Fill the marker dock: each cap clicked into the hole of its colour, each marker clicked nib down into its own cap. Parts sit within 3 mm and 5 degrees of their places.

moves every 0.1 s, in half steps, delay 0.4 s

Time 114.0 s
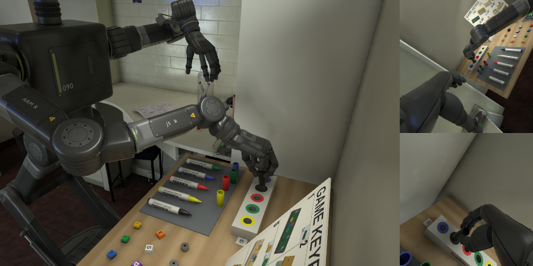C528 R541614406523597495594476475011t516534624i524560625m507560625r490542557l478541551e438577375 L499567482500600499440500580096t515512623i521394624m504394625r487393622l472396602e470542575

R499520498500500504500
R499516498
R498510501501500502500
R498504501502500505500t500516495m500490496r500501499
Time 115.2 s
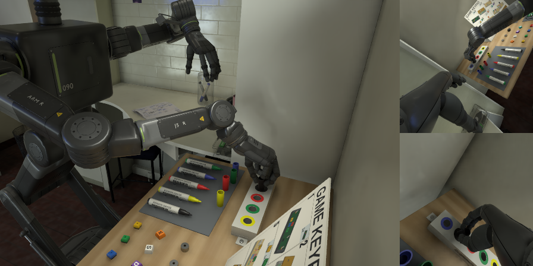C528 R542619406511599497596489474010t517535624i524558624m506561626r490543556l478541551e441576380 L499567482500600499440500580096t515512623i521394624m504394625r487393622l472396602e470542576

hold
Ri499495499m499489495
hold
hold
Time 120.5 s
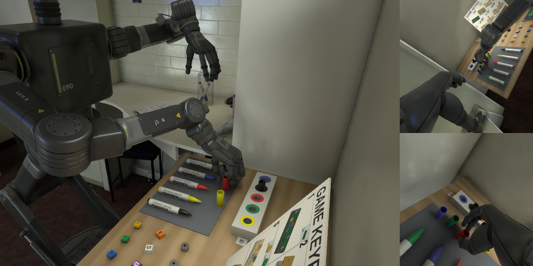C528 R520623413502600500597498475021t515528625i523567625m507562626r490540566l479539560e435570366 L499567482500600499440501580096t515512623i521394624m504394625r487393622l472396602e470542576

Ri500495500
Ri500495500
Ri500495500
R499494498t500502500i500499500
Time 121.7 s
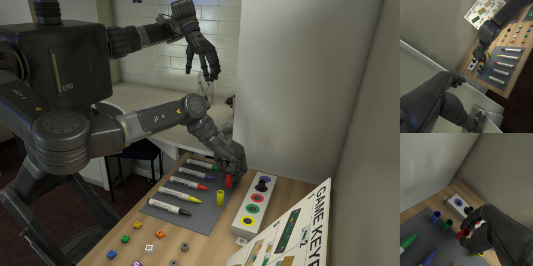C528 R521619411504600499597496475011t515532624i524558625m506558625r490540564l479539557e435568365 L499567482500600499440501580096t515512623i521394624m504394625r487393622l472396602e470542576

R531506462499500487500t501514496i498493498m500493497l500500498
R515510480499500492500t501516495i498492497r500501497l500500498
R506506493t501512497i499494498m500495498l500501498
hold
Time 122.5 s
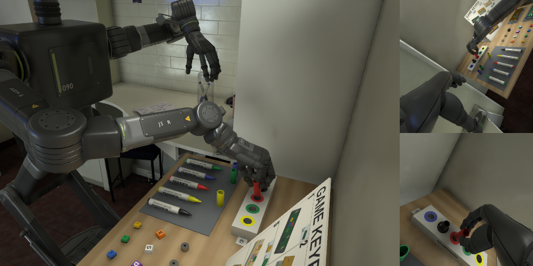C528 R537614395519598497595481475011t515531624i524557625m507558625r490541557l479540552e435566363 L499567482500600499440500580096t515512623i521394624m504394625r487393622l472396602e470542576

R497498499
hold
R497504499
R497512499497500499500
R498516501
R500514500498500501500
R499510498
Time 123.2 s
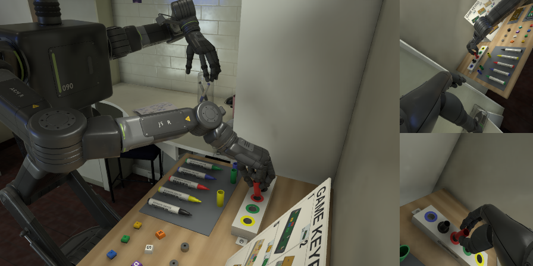C528 R537614395519598497595480475011t515531624i524557625m507558625r490543556l478542551e435566363 L499567482500600499440500580096t515512623i521394624m504394625r487393622l472396602e470542576

R497506499502500504500
R499504498501500508500
R505504498503500516500
R505502498503500516500
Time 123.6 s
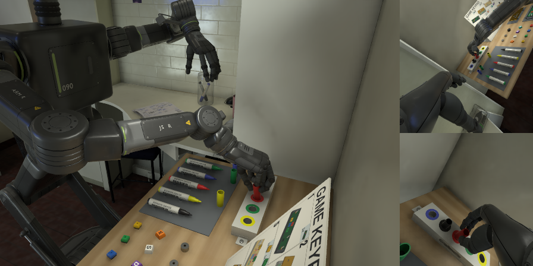C528 R537617395519598496595480475011t515531624i524557625m507558625r490543556l478542551e435568364 L499567482500600499440500580096t515512623i521394624m504394625r487393622l472396602e470542576

R502498499504500509500
hold
hold
R497498499
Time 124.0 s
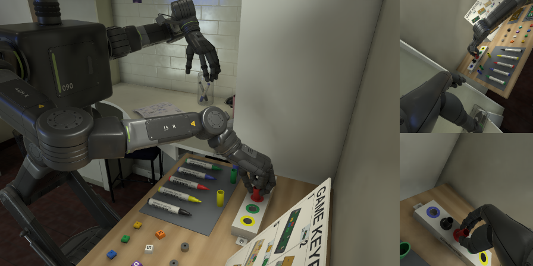C528 R537619395513599497596486475011t515531624i524557625m507558625r490543556l478542551e436567366 L499567482500600499440500580096t515512623i521394624m504394625r487393622l472396602e470542576

R499500498t501514496i498493498m499493497
R502506499501500506500t501515495m499493496
R502514499502500510500t501516495i498492497
R502518499501500508500
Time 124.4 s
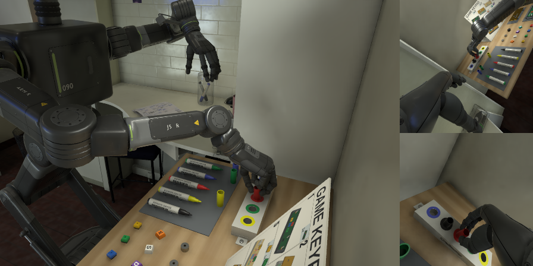C528 R538619395509600499596491475011t515531624i524557625m507558625r490543556l478542551e438566368 L499567482500600499440500580096t515512623i521394624m504394625r487393622l472396602e470542576

R499522498m500493497
R497520499
R497522497t502518494i499491497m500492497
Rt502520493i498491497m500491496
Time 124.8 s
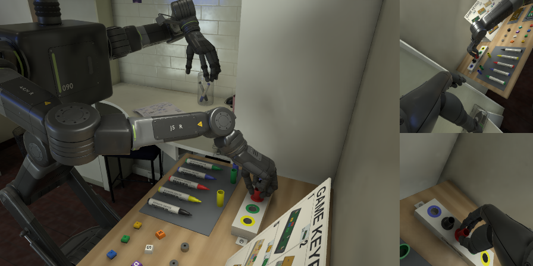C528 R538621395505600500597495475011t515532624i523557625m506558625r490543556l478542551e439566370 L499567482500600499440501580096t515512623i521394624m504394625r487393622l472396602e470542576

Rt502522492i498490496m500490496
hold
Ri498489496
hold
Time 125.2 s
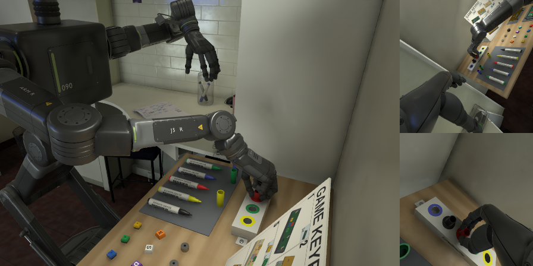C528 R538622395505600500597495475010t515532624i523557625m506558624r490543556l478542551e439567371 L498566482500600499440501580096t515512623i521394624m504394625r487393622l472396602e470542576

R497510499
R497498499
R497492499
hold
R497494499t501519494i498491497m499492496
Rt501516495i499493497m499493497
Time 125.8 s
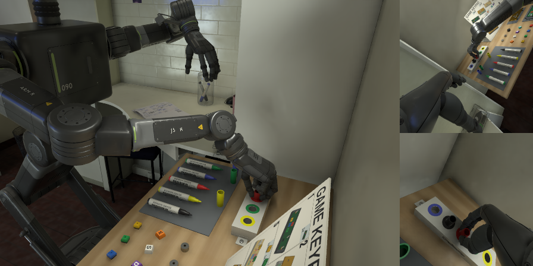C528 R538622395505600500597496475010t515532624i523557625m507558625r490543556l478542551e439567371 L498567482500600499440501580096t515512623i521394624m504394625r487393622l472396602e470542576

hold
Rt501511497i499494498m500495498
R497496499t500503499i499498500m500498499
Rt500499500i499501500m500501500
R497496499t500499500i500501500m500501500
R496490502t500499500i500502500m500502500
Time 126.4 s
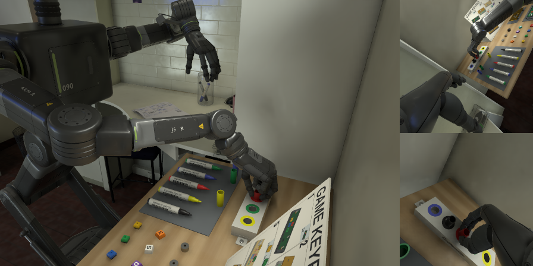C528 R538622395504600500597496475012t515531624i523558626m506558625r490543556l478542551e439567371 L499567482500600499440500580096t515512623i521394624m504394625r487393622l472396602e470542576

R494474507500498500500t500498500i500502500m500502500e503482497
R491460519500496500500t500494500i500508500m500507500r500499502l500499501e504476494
R484456547501492502500t500490500i500513500m500514499r500498504l500499503e506478499
R475464575501490502500t500487500i500515500m500517499r500496505l501498506e508486507
R470474599499488503500t500492500m500511500r500498506
R469490606499488503500m500504500r500500504l500499502
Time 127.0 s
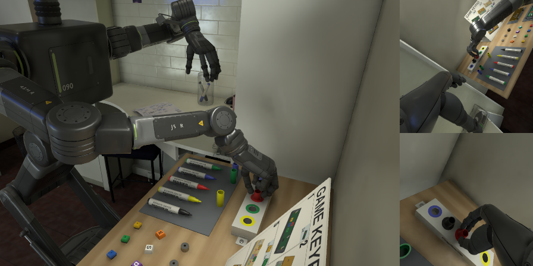C528 R538620395504600500597496475016t515529624i523560626m506561626r490543556l478542551e439566370 L499567482500600499440500580096t515512623i521394624m504394625r487393622l472396602e470542576

R469504606499486503500r500501503l500500502
R470514595501488502500r500500502
R478518567501490502500r500500502
R484516542501492502500r500500502l500500502
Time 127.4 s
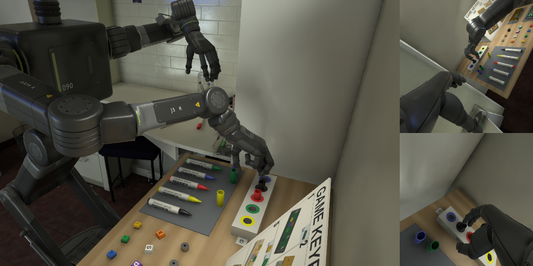C528 R534613411503600500598497483045t515517624i523576626m506578625r490540562l479539556e441562371 L499567482500600499440501580096t515512623i521394624m504394625r487393622l472396602e470542576

R493506519
R495502504
Rl501500501
hold
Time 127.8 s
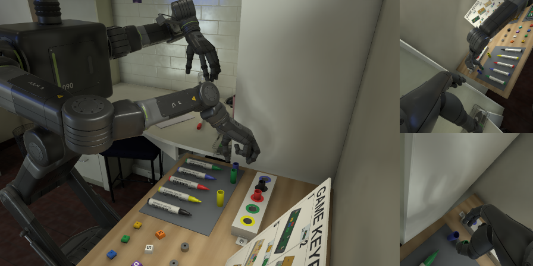C528 R529616428502600500599498490045t515517624i523577626m506577625r490540565l478539558e443565377 L499567482500600499440500580096t515512623i521394624m504394625r487393622l472396602e470542576

Rt500501500i500499500
R497504499t500505500i500494500m500495500
R499514498
R499524498t500505500i500494500e502506504
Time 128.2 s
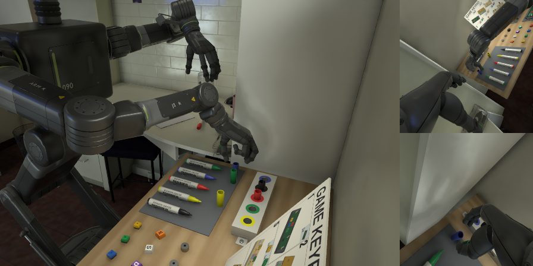C528 R528617430502600500600498491045t515517624i523577626m506577625r490540566l479539559e443566378 L499567482500600499440500580096t515512623i521394624m504394625r487393622l472396602e470541576

R500528500t500505500i500494500m500496500
R498522501t500504500i500494500m500496500
R498512501t500504500i500494500m500496500
R497504499t500505500i500494500m500496500
Rt500505500i500494500m500496501
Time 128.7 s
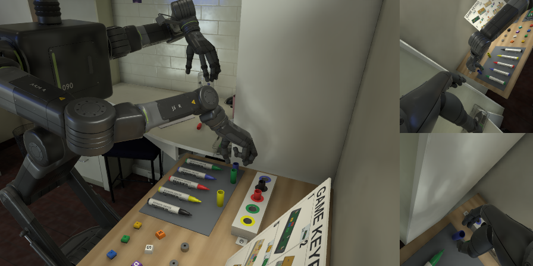C528 R528619430501600500600499491037t515521625i523571626m506573625r490540566l479539560e443567379 L499567482500600499440501580096t515512623i521394624m504394625r487393622l472396602e470542576

Rt500505500i500494500m500496501
Rt500505500i500494500m500495500
Rt500505500i500493500m500494500
Rt500500499i500498499m500494499
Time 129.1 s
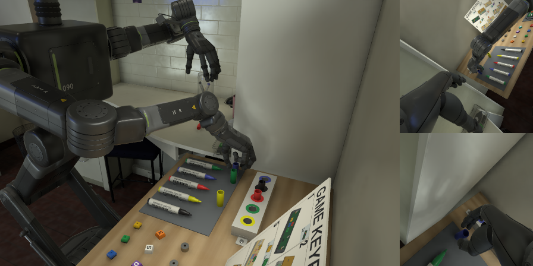C528 R529623430501600500600499491026t515525625i523564626m506569625r490540566l479539560e443568379 L499567482500600499440501580096t515512623i521394624m504394625r487393622l472396602e470542575

Rm500494500
Rm500494500
Rm500495500
Rt501507499i499497499m500499498
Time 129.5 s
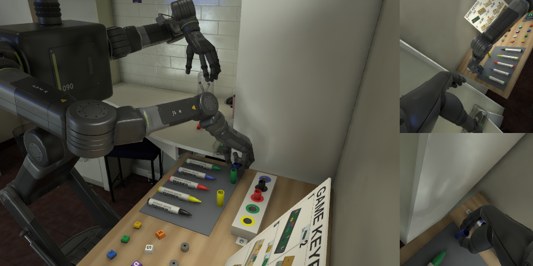C528 R528623430502600500600498491015t515530625i524558627m506562626r490540566l479539560e443568379 L499567482500600499440501580096t515512623i521394624m504394625r487393622l472396602e470542575

R499492498499500498500t501514497i499494498m500497497r500500497l500500498
R502482495t501512498i499495499m500498498
R512468488499498494500t500511497i499494498m499496498r500500497l501500497
R525458478498496490500t501511497i499493498m499495498r500500497l501500497
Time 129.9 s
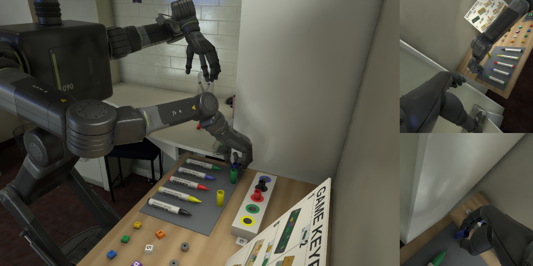C528 R528623430501600500600499491014t515528624i524557625m506557626r490540566l479539560e443568379 L499567482500600499440500580096t515512623i521394624m504394625r487393622l472396602e470542575

R541452464496494486500m499494497r500500497
R554456454497492484500t501512496r500500497l500500498
R559470451497492484500i498493497r500500497l500500498
R554486454497492484500t501513496i498492497l500500498e504490505
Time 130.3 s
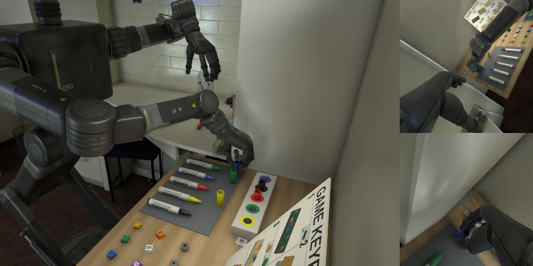C528 R530620429503600500600497492012t515531624i524557626m506558625r490540563l479539557e443567379 L499567482500600499440500580096t515512623i521394624m504394625r487393622l472396602e470542575

R538500467496494486500t502515496m500493497r500501497l500501498
R524508476498496490500t502516495i498491497l500501498
R509510491
R503504497r499501499l500501499
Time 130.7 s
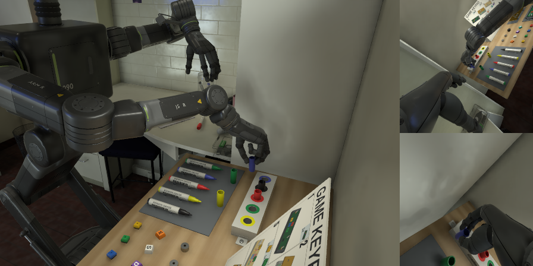C528 R540612421513599498599487497011t515531624i524556625m506557625r490540560l479539554e444564378 L499567482500600499440501580096t515512623i521394624m504394625r487393622l472396602e470542575

Rl500501499
R497498499499500498500
Rr500501499
hold
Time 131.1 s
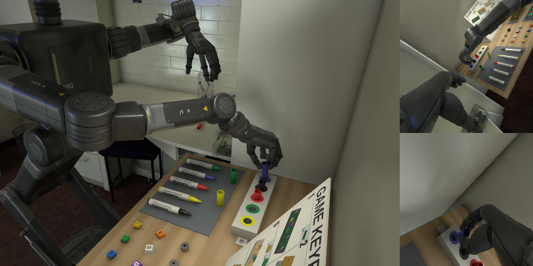C528 R546613416519598497598481500011t515531624i524556625m506557625r490541557l479540552e444564378 L499567482500600499440500580096t515512623i521394624m504394625r487393622l472396602e470542576

hold
hold
hold
R496496500
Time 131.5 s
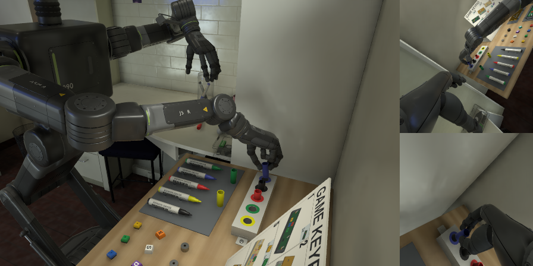C528 R547614416520598496598480500011t515531624i524556626m506558625r490542557l478541551e444564379 L499567482500600499440500580096t515512623i521394624m504394625r487393622l472396602e470542576

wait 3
R497506499508500499500
R499514498513498499500
R498520496511498500500
R499514498
R497510499
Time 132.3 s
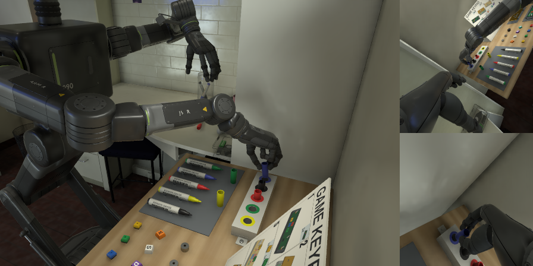C528 R547614416520598496598480500011t515531624i524556626m506558625r490542556l478541551e444564378 L499567482500600499440500580096t515512623i521394624m504394625r487393622l472396602e470542576

R498504501500500504500
R502502499499500513500
R506500499499500518500
R504500500499500513500i498490496r500501500
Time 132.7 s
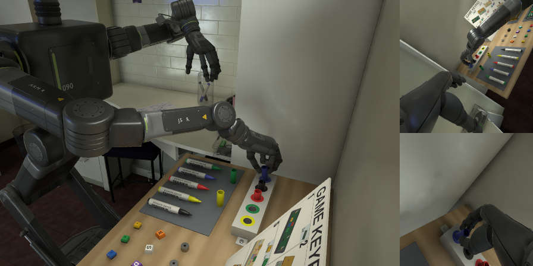C528 R547617416520598503598480500010t515531624i524556626m506558625r490542556l478541551e443567378 L499567482500600499440500580096t515512623i521394624m504394625r487393622l472396602e470542576

hold
hold
hold
hold
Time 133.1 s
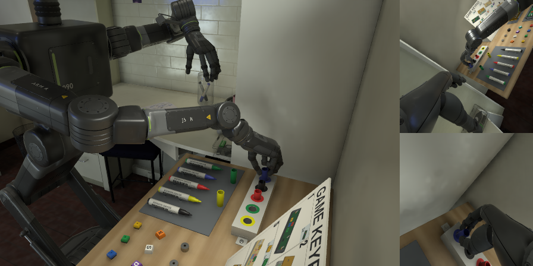C528 R547618416513599502599487500010t515531624i524556626m506558625r490542556l478542551e445566382 L499567482500600499440500580096t515512623i521394624m504394625r487393622l472396602e470542576

R502506499501502506500t501518494i497489495
R504514498500502511500t502520493i497488495m500491496
R503520501500500509500t502521493
R498522501
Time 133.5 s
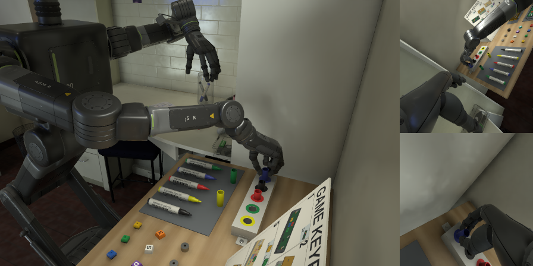C528 R547619416511599502599489500010t515531624i524556625m506557625r490543556l478542551e446565383 L499567482500600499440500580096t515512623i521394624m504394625r487393622l472396602e470542575

R497520499
R495520498
R497520497
hold
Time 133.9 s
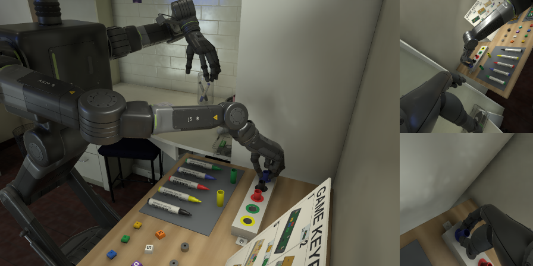C528 R548621416505600502600495500010t514531624i523556625m506558625r490543556l478542551e447565388 L499567482500600499440501580096t515512623i521394624m504394625r487393622l472396602e470542576

hold
R497504499t504521493i498490496m499490496
R497492497
R497490499
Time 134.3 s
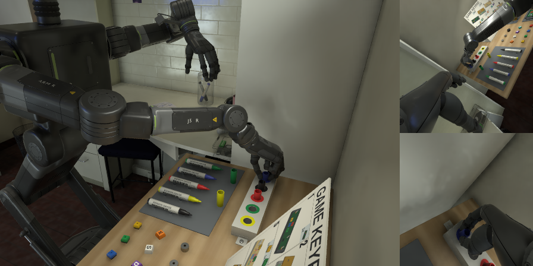C528 R548623416506600502600494500010t513532624i523555625m506557625r490543556l478542551e447566389 L498566482500600499440501580096t515512623i521394624m504394625r487393622l472396602e470542576

hold
hold
hold
hold
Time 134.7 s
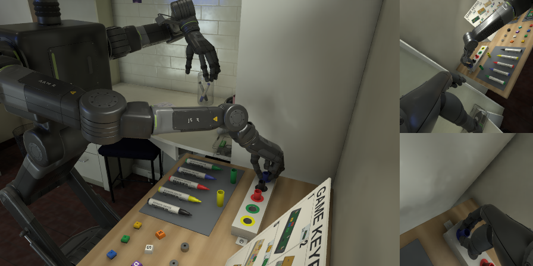C528 R548622416506600502600494500010t514532624i523556625m506558625r490543556l478542551e447566389 L498567483500600499440501580096t515512623i521394624m504394625r487393622l472396602e470542576

R497496499t501511497i499494498m500495498
Rt500499500i500499500m500499500
R497494499i500501500m500501500
R496490500t500499500i500502500m500502500
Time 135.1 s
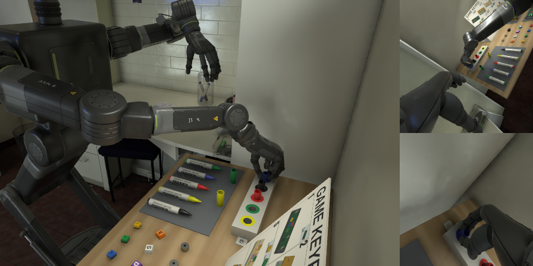C528 R548622416505600502600495500010t514531624i524556625m506558625r490543556l478542551e447566388 L499567482500600499440500580096t515512623i521394624m504394625r487393622l472396602e470542575

R489476500501504502500t500499500i500502500m500502500
R478462501501508502500t500498500i500503500m500503500
R455456507499514503500t501492500i500511499m500510499r500498503l500500502e490474454
R430460514499520503500t501488500i500517499m500515498r500497504l500499503
R412480520499526503500t501488500i500516500m500514499r500498507l501498506
R411500521498528505500t501494500m500508500
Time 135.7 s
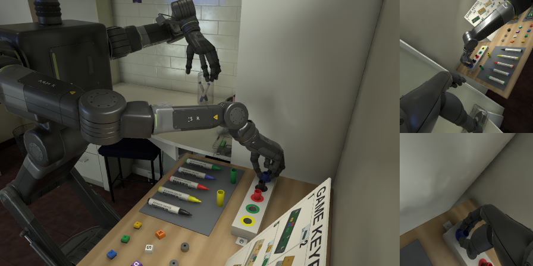C528 R548620416505600502600495499015t514529624i524559626m506561626r490543556l478542551e447565387 L499567482500600499440500580096t515512623i521394624m504394625r487393622l472396602e470542576

R430516516498522505500r500500504l500500503
R454518510500516504500m501499500r500500502l500500502
R477512504499508503500r500500502l500500502
Rr500500502
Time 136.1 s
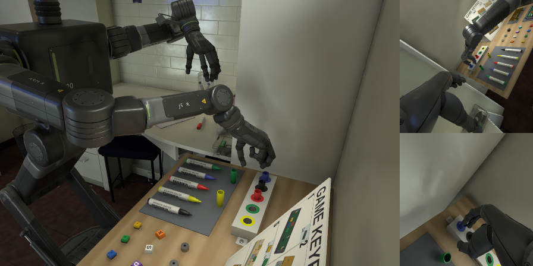C528 R536613419504600501599496486041t515519624i524574625m506575625r490540560l478540554e444561376 L499567482500600499440501580096t515512623i521394624m504394625r487393622l472396602e470542576

hold
hold
R498510501t500505500i500495500m500495500
R498520501e502504505
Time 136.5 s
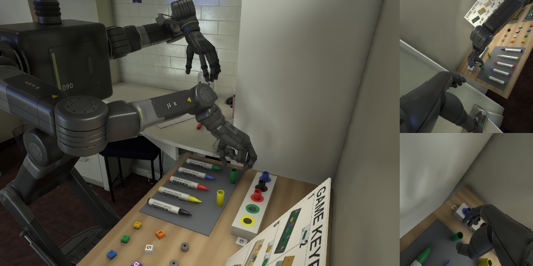C528 R526616421502600500597498474045t515517624i524577625m506577625r490540565l478540558e442564373 L499567482500600499440500580096t515512623i521394624m504394625r487393622l472396602e470542576

R497530499i500495500m500495500
R499526498t500504500i500495500m500495500
R499520498t500504500i500495500m500495500
R497510499i500495500m500495500
